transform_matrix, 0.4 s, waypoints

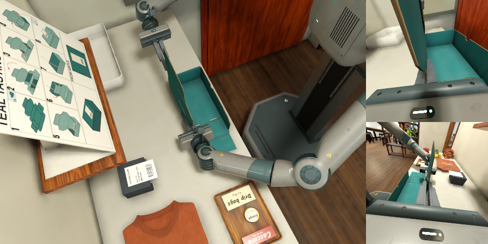R 661 -221 992, -2 94 -35, 100 2 0, 6. L 663 -59 844, 0 -94 -35, -100 0 0, 3. Base. Camera 805 488 1887, -11 -45 -89, -93 36 -7
right matrix: -0.011 1.000 -0.020 0.661 0.345 0.022 0.938 -0.221 0.938 0.004 -0.346 0.992; gripper: 0.006
left matrix: 0.004 -1.000 0.000 0.663 -0.350 -0.001 -0.937 -0.059 0.937 0.004 -0.350 0.844; gripper: 0.003
base: 0.000 0.000 0.000

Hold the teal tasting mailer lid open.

right matrix: -0.009 1.000 -0.020 0.662 0.345 0.022 0.938 -0.220 0.939 0.001 -0.345 0.988; gripper: 0.000
left matrix: 0.002 -1.000 0.000 0.662 -0.343 -0.001 -0.939 -0.059 0.939 0.002 -0.343 0.840; gripper: 0.041
